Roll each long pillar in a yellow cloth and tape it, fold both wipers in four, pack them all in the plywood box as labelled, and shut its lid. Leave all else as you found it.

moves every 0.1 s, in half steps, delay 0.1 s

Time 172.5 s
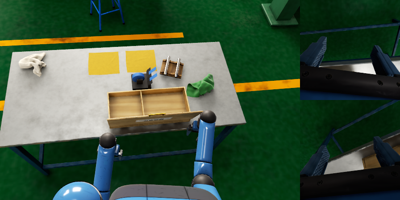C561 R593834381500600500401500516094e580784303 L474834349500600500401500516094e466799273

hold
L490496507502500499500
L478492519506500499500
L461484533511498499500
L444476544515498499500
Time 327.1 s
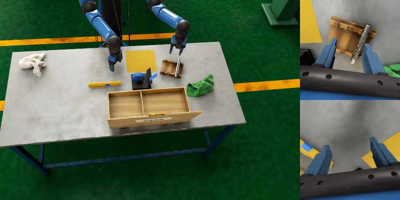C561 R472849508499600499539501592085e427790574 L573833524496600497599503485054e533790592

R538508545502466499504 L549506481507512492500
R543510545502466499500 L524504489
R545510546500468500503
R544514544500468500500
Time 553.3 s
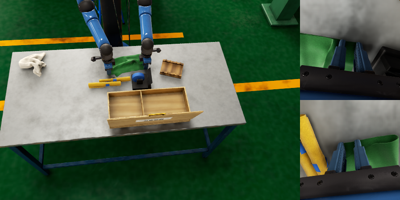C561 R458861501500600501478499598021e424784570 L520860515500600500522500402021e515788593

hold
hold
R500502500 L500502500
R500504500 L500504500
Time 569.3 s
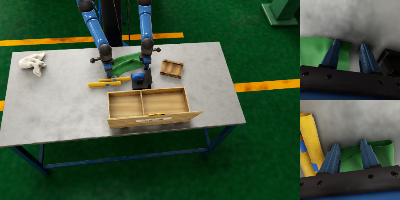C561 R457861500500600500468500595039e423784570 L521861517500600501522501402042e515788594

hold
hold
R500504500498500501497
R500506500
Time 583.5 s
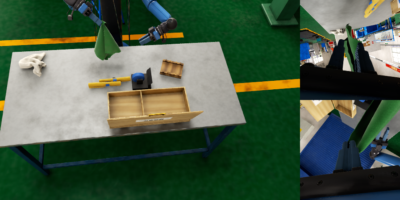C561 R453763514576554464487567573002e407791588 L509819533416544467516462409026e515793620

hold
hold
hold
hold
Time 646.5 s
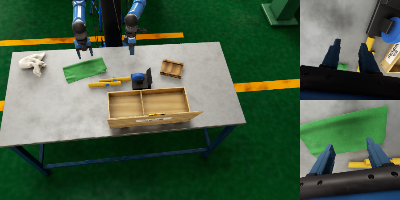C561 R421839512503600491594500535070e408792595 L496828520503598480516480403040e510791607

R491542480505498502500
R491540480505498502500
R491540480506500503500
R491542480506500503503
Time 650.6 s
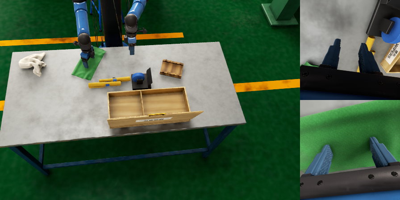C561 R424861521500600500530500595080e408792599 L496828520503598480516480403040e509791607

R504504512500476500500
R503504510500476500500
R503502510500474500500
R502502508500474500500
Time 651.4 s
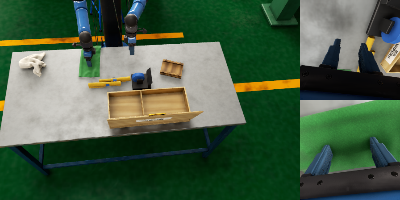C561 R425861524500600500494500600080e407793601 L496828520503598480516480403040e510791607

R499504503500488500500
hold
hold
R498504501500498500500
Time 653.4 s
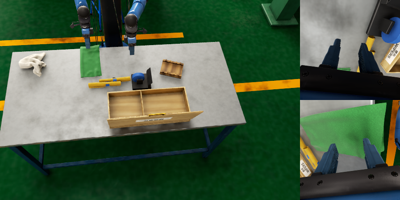C561 R421848546507587450489550586049e389778650 L496828520503598480516480403040e509791607

R491514539473500496497
R493516533476500497500
R496516527478500498500
R495514521482500496500
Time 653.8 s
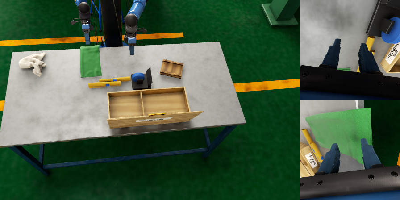C561 R419851554508575435490566574046e372772651 L496828520503598480516480403040e510791607

R495514516485500497500
R497516511488500499500
R499512503490500499500
R497514504493502499500
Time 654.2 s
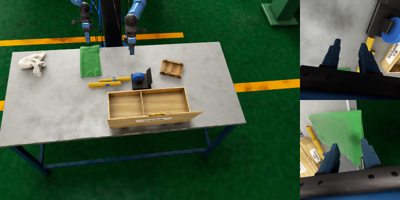C561 R419855558510568427490574567046e357771637 L496828520503598480516480403040e509791607

R498514508493502499500
R500510504490500499500
R500512500489500497500
R500514500490500499500
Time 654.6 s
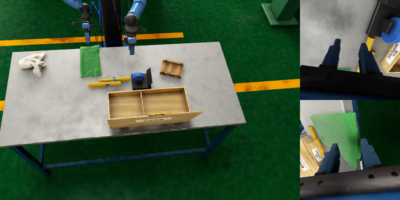C561 R418857559511562423491578562046e349772609 L496828520503598480516480403040e510791607

R501514502491500500500
R502510504493500499500
hold
hold
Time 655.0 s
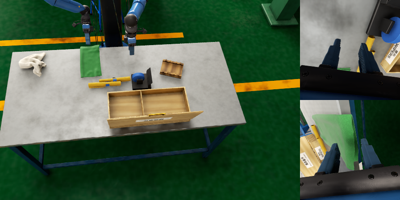C561 R418860559512557419492582557046e354774586 L496828520503598480516480403040e509791607

R499500503
hold
hold
R501502497
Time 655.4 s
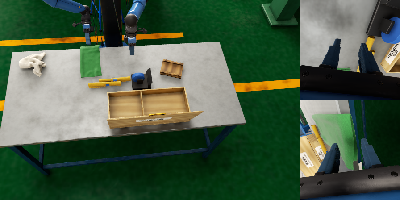C561 R418860559512557419492582557046e354774586 L496828520503598480516480403040e510791607

R501506493500500500505
R502508492
R501510490500500500506
R501510488
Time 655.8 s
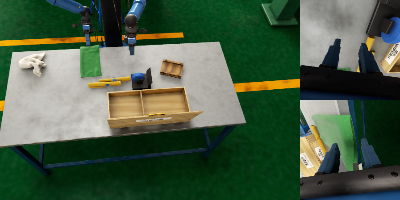C561 R419861557511558419492582557052e352775605 L496828520503598480516480403040e510791607

R502508487
R504508486
R503508485
R502504483
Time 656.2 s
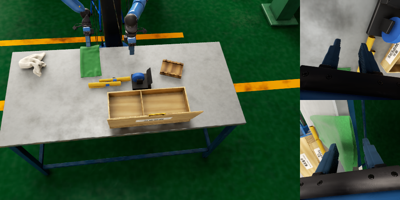C561 R419863554511557419492582557052e361776630 L496828520503598480516480403040e509791607

R502500483
R502498487
R502496492
R502496495
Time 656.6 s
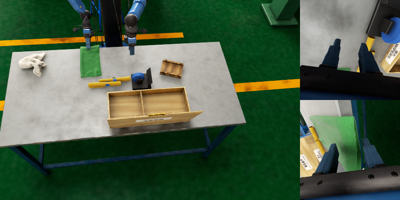C561 R420864551511558419492582557052e370777641 L496828520503598480516480403040e510791607

hold
hold
hold
R499500507500500500492
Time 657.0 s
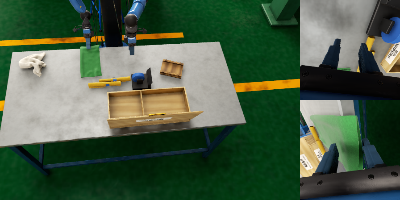C561 R420863550511558419492582557052e371777641 L496828520503598480516480403040e509791607

R498498513500500500483
R498496513
R497494511500502500474
R497494511
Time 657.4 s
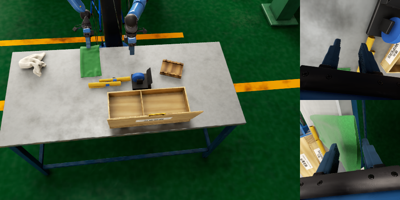C561 R419863553511558419492582557035e362776634 L496828520503598480516480403040e510791607

R498494508500500500490
R498494505
R500494504500500500492
R500494504
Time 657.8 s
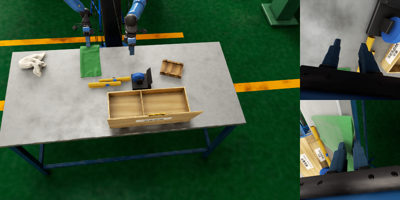C561 R419861554511558419492582557011e357775627 L496828520503598480516480403040e509791607

R499496503500500500497
R501498502
R500500500500500500506
R500500500
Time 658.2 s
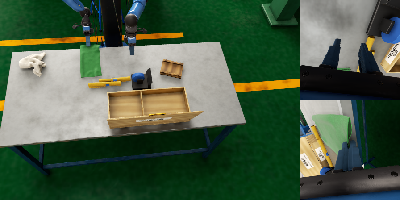C561 R419861555512558419492582557003e356775624 L496828520503598480516480403040e510791607

R500500500500500500495
hold
R501500502
hold
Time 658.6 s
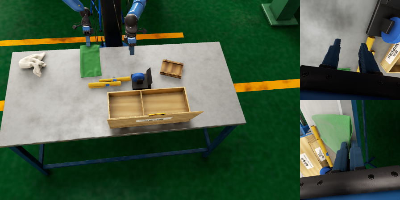C561 R419861555511558419492582557009e356775624 L496828520503598480516480403040e509791607

hold
hold
hold
hold
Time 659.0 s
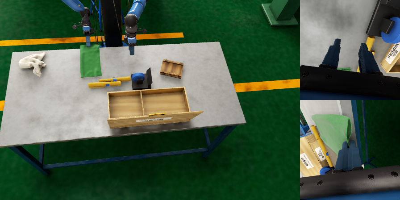C561 R419861555512558419492582557003e355775623 L496828520503598480516480403040e509791607

hold
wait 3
R500494500505500502500
R501486497508500502500
R502478495510500501500
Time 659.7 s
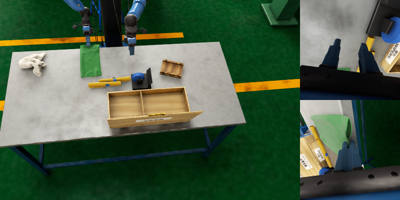C561 R419860555511561421491580560003e359774632 L496828520503598480516480403040e509791607

R502474492513500502500
R502472487513500502500
R503470485513500502500
R501468481514500501500
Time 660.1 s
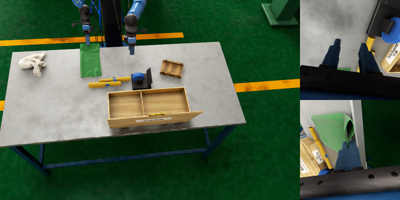C561 R419854552509568427491573567003e373773650 L496828520503598480516480403040e510791607

R502468478516498500500
R505468479517498502500
R505468479518498504500
R505470479520498503500
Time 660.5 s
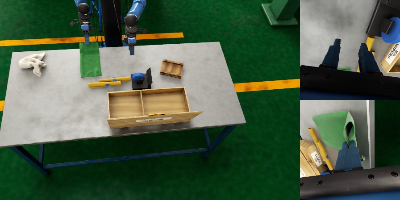C561 R420846547508577436489564576003e386775654 L496828520503598480516480403040e509791607

R505472475519500501500
R504474473519500501500
R504476473520500503500
R505476472521500505500
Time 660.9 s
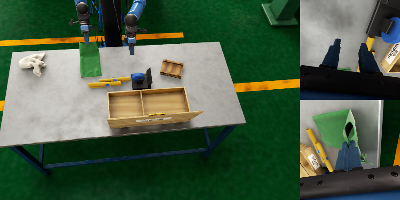C561 R421841542507585448488553584003e393780648 L496828520503598480516480403040e509791607

R504476470522500502500
R503478469522500502500
R504482466522500504500
R504486466521500505500
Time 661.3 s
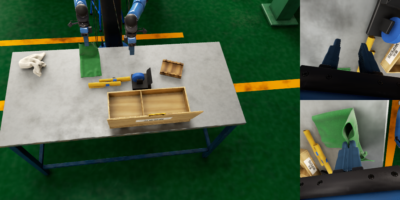C561 R422836535505592462487538591003e399787634 L496828520503598480516480403040e509791607

R504492466520500503500
R506494465522500502500
R505496463522500502500
R504498461520500503500
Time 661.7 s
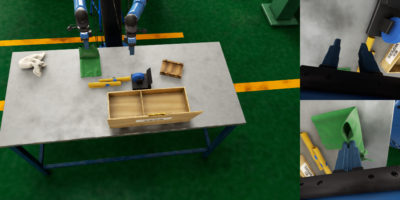C561 R423835527504597477486523596003e404792617 L496828520503598480516480403040e510791607

R504498461520500503500
R505498463520500503500
R506500465520500503500
R506504465520500503500
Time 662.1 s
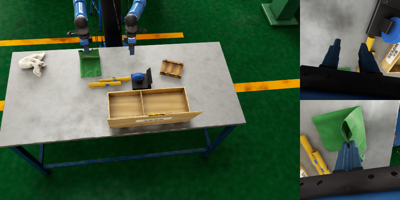C561 R424835519501600492486508599003e407793600 L496828520503598480516480403040e510791607

R504508466520500503500
R504514466518500504500
R505520468517500502500
R503522469517500502500
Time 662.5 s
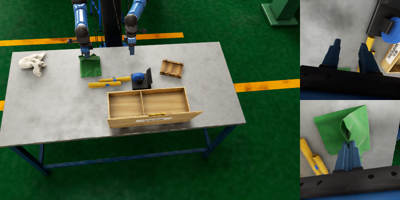C561 R425838511499600506486494599003e410790585 L496828520503598480516480403040e510791607

R503522469517500502500
R504524470515500503500
R504526473514500501500
R504526473513500502500
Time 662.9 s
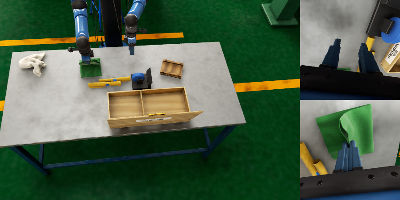C561 R426844505497598519486481597003e413786572 L496828520503598480516480403040e510791607

R502522478510500501500
R501516486507500501500
R501508493
hold
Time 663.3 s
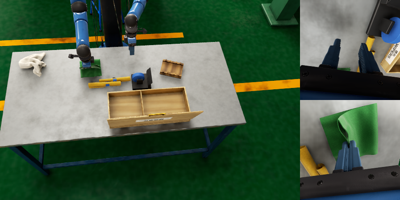C561 R426847501497597524486475596003e414783565 L496828520503598480516480403040e510791607

hold
hold
hold
hold
hold
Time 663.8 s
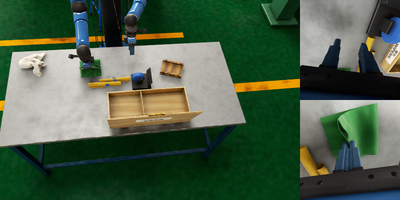C561 R426847501497597524486476596003e414783565 L496828520503598480516480403040e510791607

R501502497503500501500
R502506495
R501510488503500501500
R501516486504500500500
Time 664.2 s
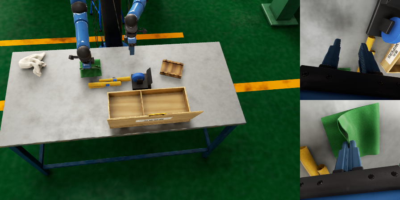C561 R426849500496597526486474596003e414782563 L496828520503598480516480403040e509791607

R502518483504500500500
R503516485505500502500
R501516486
R502516487504500500500
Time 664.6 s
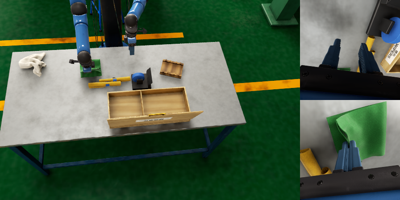C561 R427853496495595529487470595003e416778556 L496828520503598480516480403040e509791607

R502518487
R501516486503500501500
R501514490503500501500
R501510493503500501510
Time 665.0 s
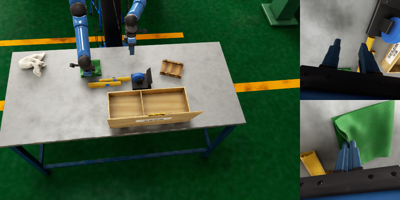C561 R427857494495595532487467594003e417772548 L496828520503598480516480403040e510791607

hold
hold
hold
hold
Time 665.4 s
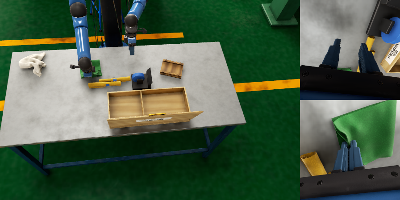C561 R427857493495594533487467593013e417771547 L496828520503598480516480403040e510791607

hold
R500498500500500500511
R502498499497500499500
R502496499495500498510
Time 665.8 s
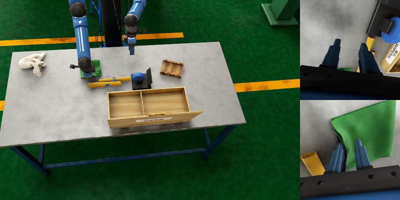C561 R427857493495595532487468594024e417772547 L496828520503598480516480403040e509791607

R500496500493500499500
R499492498493500499506
R499488498490500499500
R500482500487500498504
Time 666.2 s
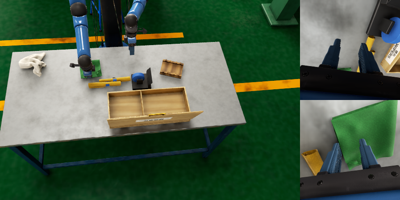C561 R427855493496596526486474596040e416776553 L496828520503598480516480403040e509791607

R500476504485500497500
R499470507483500498500
R499466510480500497500
R498462513478500498500
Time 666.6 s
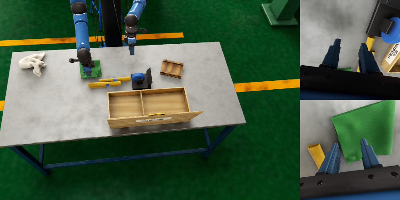C561 R427849494498599513486487598044e414783565 L496828520503598480516480403040e509791607

R498464517480500497500
R500470516483500498503
R499482510490500499500
hold
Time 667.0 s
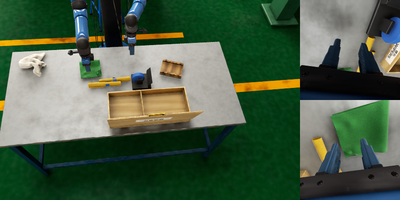C561 R427842497500600500486500599046e412788575 L496828520503598480516480403040e509791607

hold
hold
hold
hold
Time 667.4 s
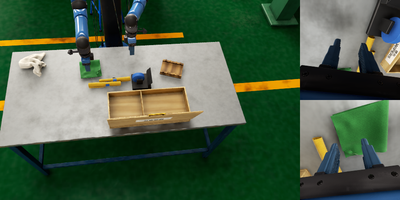C561 R427843497500600501486499599047e412787575 L496828520503598480516480403040e509791607

hold
R501500502497496499500 L488500502498492501500
R503500501495490498496 L475502504496484502496
R503502501491484496500 L463504507496478505500
